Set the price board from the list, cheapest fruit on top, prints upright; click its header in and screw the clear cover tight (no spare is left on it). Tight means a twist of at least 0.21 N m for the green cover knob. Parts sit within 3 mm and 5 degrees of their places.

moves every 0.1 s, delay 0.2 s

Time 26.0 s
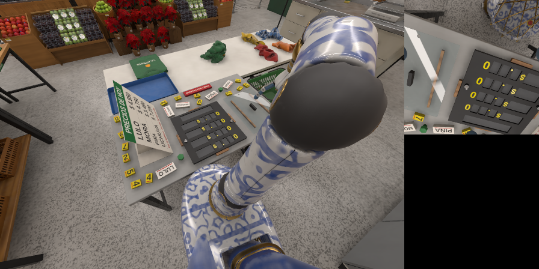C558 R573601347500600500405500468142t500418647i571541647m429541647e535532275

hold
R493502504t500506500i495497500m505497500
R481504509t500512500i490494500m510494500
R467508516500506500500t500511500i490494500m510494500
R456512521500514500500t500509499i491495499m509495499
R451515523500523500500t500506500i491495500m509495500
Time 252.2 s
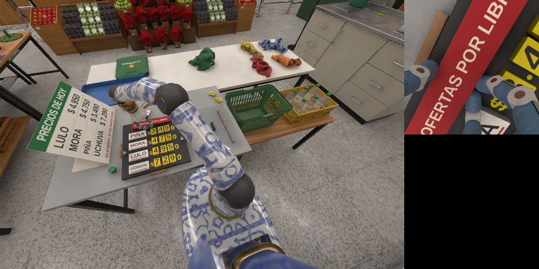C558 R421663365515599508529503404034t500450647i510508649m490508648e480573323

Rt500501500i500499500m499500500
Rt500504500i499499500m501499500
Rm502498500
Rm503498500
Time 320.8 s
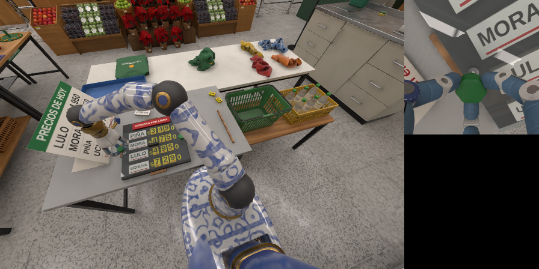C558 R400652321499600501574502433025t500479646i518510646m483510646e480568318

R502503499498500499500
R503506500497500498500
R502507501
R501506500499500500500
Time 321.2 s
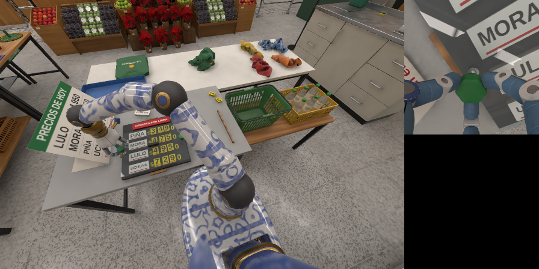C558 R400653320499600500574500433025t500479646i518510646m483510646e479568319

R501505499
R501504500
hold
hold
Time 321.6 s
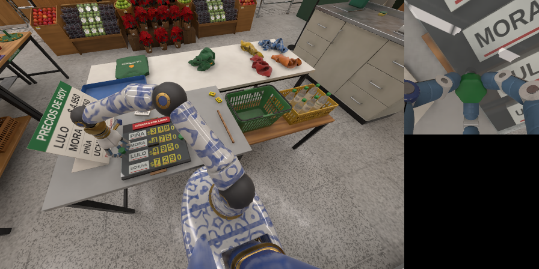C558 R401656320500600498575498433025t500479646i517510646m482509646e479570320

R501501501500510499500t500512495i485491492m516492492
R501501501500522499500t500516493i481489489m521489488
R501501501500537499500i480489489
R501500500500549500500
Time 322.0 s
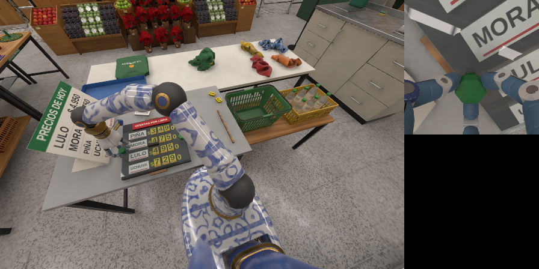C558 R401656320501600498568498427024t500479646i517509646m482509646e479570319

R501500500500556500500i480489488
R501500500500558499500
R501500501500558499500
R501500501500557499500
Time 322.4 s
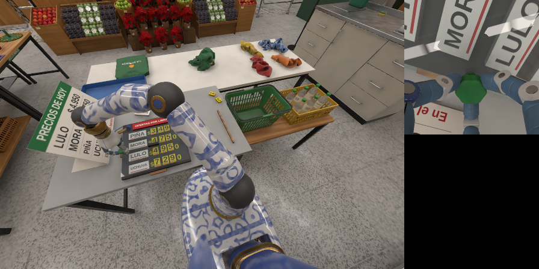C558 R400656320500600497504497400023t500480646i517509646m483510646e478567315

R502500501500557499500
R502500500500558499500
R502500500500558500500
R502500500500557500500
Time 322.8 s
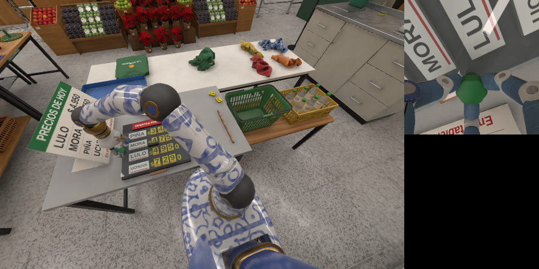C558 R401656320500600497429498430023t500480645i517510646m483510646e476564310

R502500500500557499500
R501500500499558499500
R501500500500558499500
R502500500500557499500
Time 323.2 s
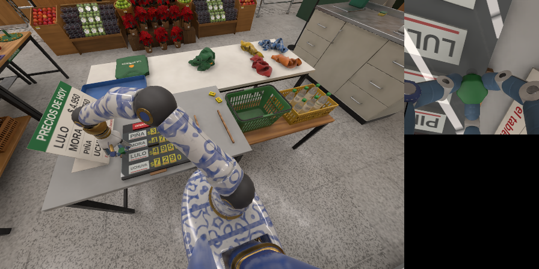C558 R401656320500600498400500505023t500481645i517510646m483511646e475562304

R502500500500557500500m520486488
R502500500500558500500
R501500500500558499500
R501500500500557499500
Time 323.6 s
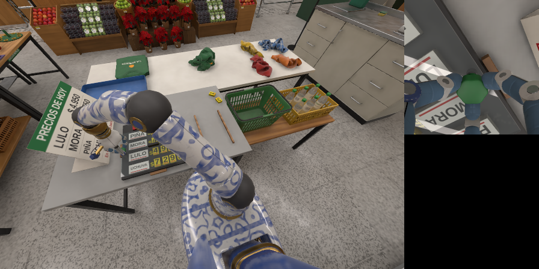C558 R401656320499600498437501577023t500481645i518510646m484511646e473561299

R501500500500557499500
R502500500500558499500
R501499500500558499500
R501499500500557499500
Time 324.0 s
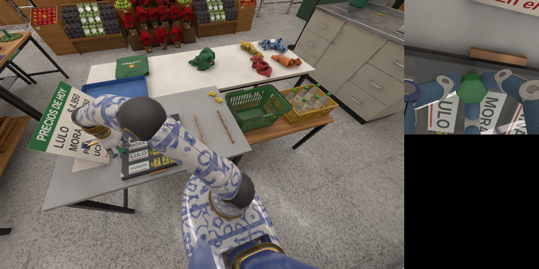C558 R400656320500600498515502599023t500480646i518509646m484510646e470560294

R501500500500557499500i478490488m518487489
R501500500500557499500
R501499500501557499500
R501499500501554499500
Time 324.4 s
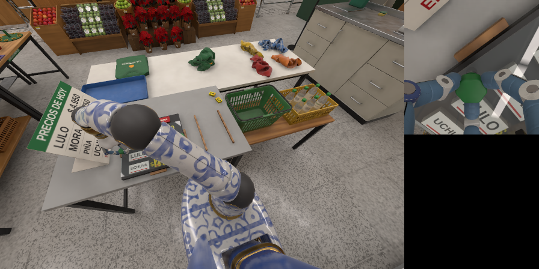C558 R400656320500600498583501556023t500480646i518509646m484510646e468561289

R501499500500535499500
hold
R501499500500502500500
hold
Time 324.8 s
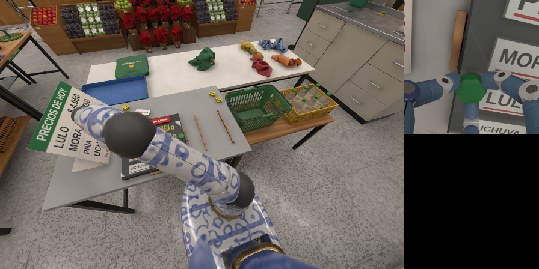C558 R401656320501600498600499498023t500479646i517509646m483509646e466562284

hold
R501500500500499500500t500512495i484493492m515490492
R501500500500496500500t500504499i494497498m505497498
R501499500500489500500t500499500i501500500m499500500
R501500500500480500500t500499500i501501500m499501500
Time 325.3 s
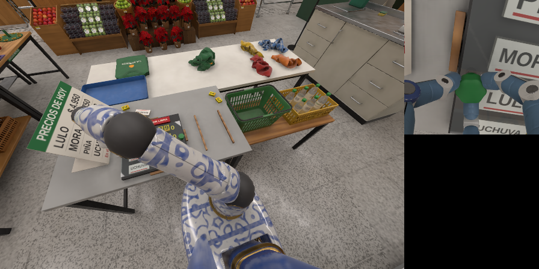C558 R400656320500600498600500498024t500479646i517509646m483509646e466562284

R501500500500465500500t500499500i502501500m499501500
R501500500500451500500t500499500i502501500m499502500
R500500500500444501500t500495500i505503500m495504500
R500500500500444501500t500494499i505503500m495504500
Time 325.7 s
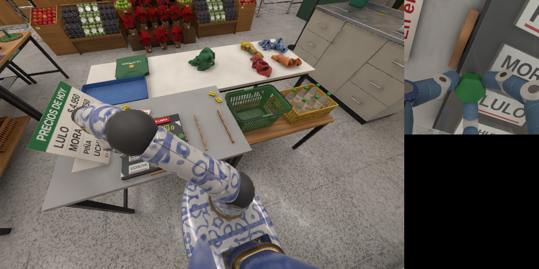C558 R401656320500600498596500528028t500476647i519511646m481510647e467561286

R500499500499444501500t500495499i505503500
R500499500499443501500t500499500i503502500
R500500500500443501500i501501500m499501500
R501500500500444501500
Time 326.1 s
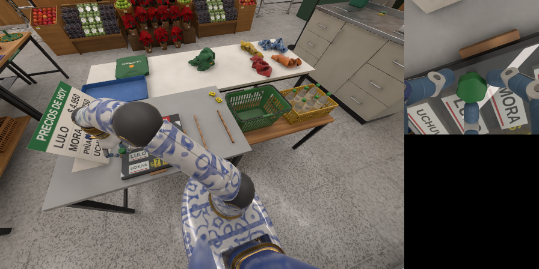C558 R401656320500600498545502589040t500470646i524514646m476513647e469561291

R500500500500444500500
R500500501500443500500
R500500500499443500500
R500499500499444501500
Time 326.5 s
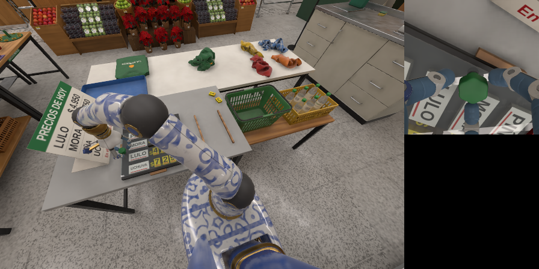C558 R401656320500600498465502593042t500471646i525515646m475514647e471560296

R500500500500444501500
R500500500500444501500
R500500500500444500500
R501500500500443500500e505506517
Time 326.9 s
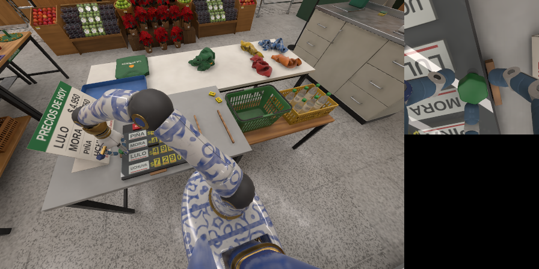C558 R401656320500600498407501537042t500471646i525515646m475514647e473561302

R500500500499443500500
R500500501499444500500
R500500500500444501500
R500500500500444501500
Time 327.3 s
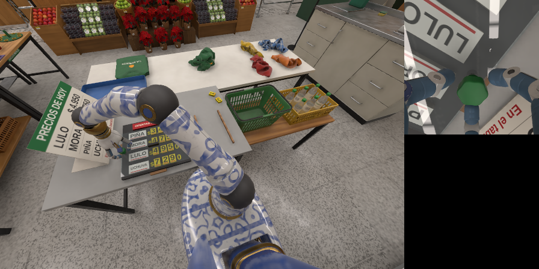C558 R401656320501600497410499456042t500471646i525515646m475514647e475563308

R500500500500444501500
R500500500500443500500
R500500500500443500500
R500500500500444500500
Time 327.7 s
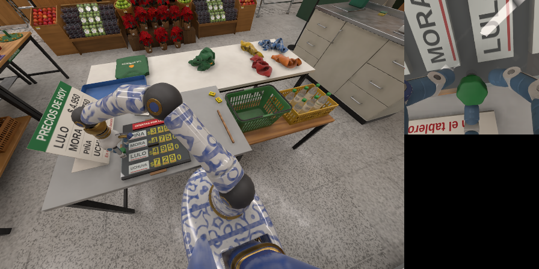C558 R401656320500600497472498404042t500471646i525515646m475514647e477566313

R500500499499444501500
R501500499499447501500
R501500500500466500500
hold
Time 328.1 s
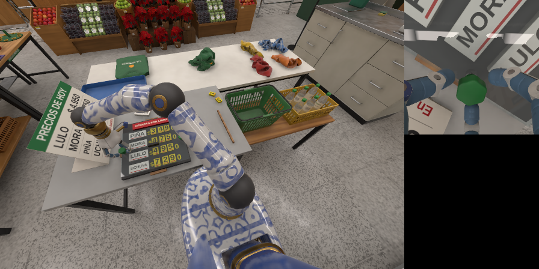C558 R401656320501600498552498415042t500471646i525515646m475514647e478569318

hold
R500500500
Rt500503500i498499500m503498500
R500500500500501500500t500508500i493496500m508495500
R500500500500503500500t500510500i491494500m505497500
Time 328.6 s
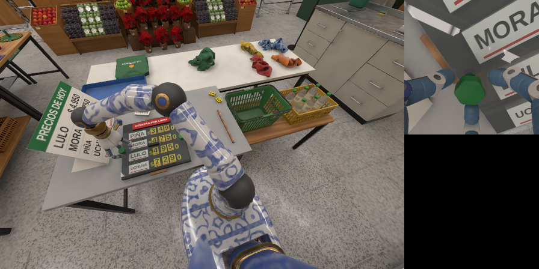C558 R401656320501600498575498434042t500471646i525515646m475514647e479570319

R500500500500508500500t500505500i496497500m505497500
R500500500500515500500t500499500i496497500m501499500
R501500500500530500500t500506497i493496497m509494496
R501499500501545500500t500513494i485492492m516490491
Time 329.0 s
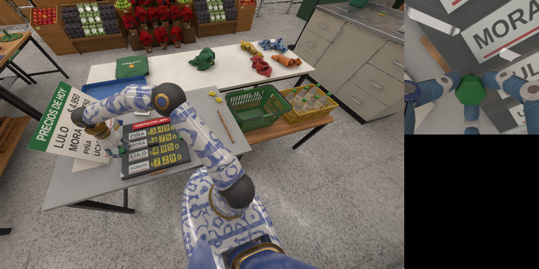C558 R401656321501600498571498430027t500478647i518510647m481512647e478570319

R500499500501552500500t500517492i482491489m520487488
R500499500501553500500t500517492i481490489m522486487
R501498500500553500500m521486487
R501498500500553500500i481490489
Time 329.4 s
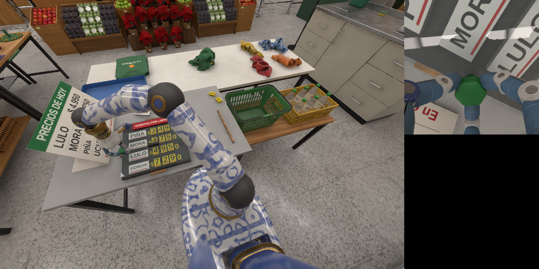C558 R401657320501600498521498402024t500479646i517509646m482511646e478567316

R501498500501553499500
R501498501501553499500
R501498501500553500500
R501498501500553500500
